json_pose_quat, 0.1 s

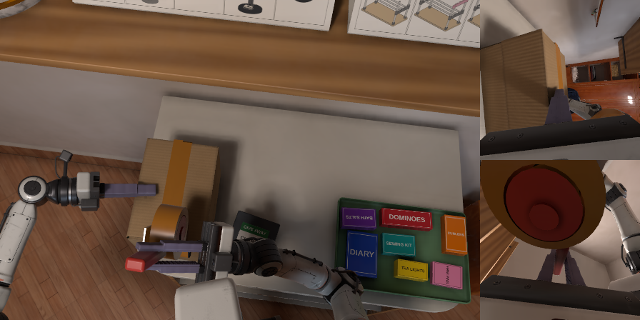R 295 112 447, 9 87 48, -87 30 -39, 22. L 499 118 216, -7 -96 -27, -3 -27 96, 0. Base. Camera 124 -26 1239, 37 -8 -92, -19 -98 1
{"right": {"position": [0.295, 0.112, 0.447], "rotation": [0.753, -0.418, 0.290, 0.418], "gripper": 0.022}, "left": {"position": [0.499, 0.118, 0.216], "rotation": [0.602, 0.797, -0.032, -0.022], "gripper": 0.000}, "base": [0.000, 0.000, 0.000]}

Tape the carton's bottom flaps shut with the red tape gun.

{"right": {"position": [0.321, 0.081, 0.465], "rotation": [0.739, -0.429, 0.323, 0.406], "gripper": 0.012}, "left": {"position": [0.499, 0.117, 0.208], "rotation": [0.594, 0.803, -0.031, -0.024]}}
